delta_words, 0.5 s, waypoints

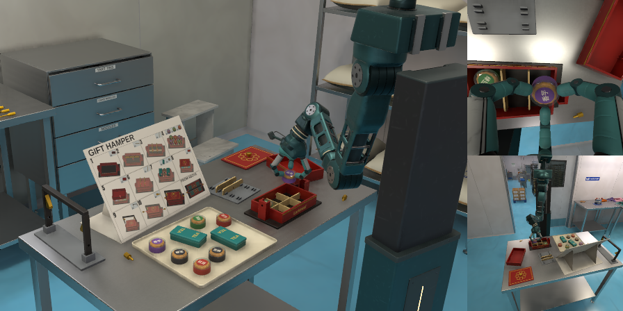R 225 833 1782, -1 97 23, 93 -8 36, 43, tips 0 -31 137, 26 15 136, -25 15 136. Base. Camera 936, 2 40 92, 100 -4 0

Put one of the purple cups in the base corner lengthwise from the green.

R down 46 away 1 close 15t500504498i496495497m502496498
